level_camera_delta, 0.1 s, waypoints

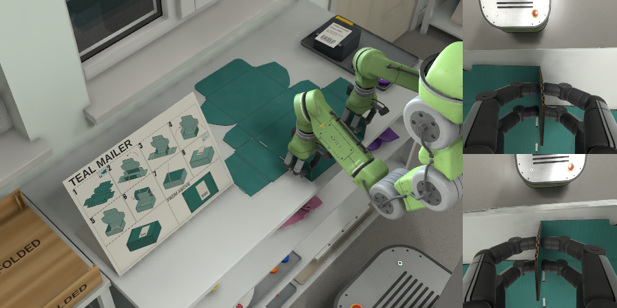R 376 1342 1257, 0 100 0, -73 0 -69, 0, tips 18 -8 130, 18 8 130, -18 8 130, -18 -7 131. L 198 1341 1090, 0 100 0, -73 0 -69, 0, tips 18 8 130, 18 -7 130, -18 -7 130, -18 8 131. Base. Camera 1370, 0 76 65, 100 0 0

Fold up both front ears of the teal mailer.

R510500514500500500500t500504498i500492495m500492495r500509495 L515500514500500500501t500496497i500509495m500509495r500490495 B500500500
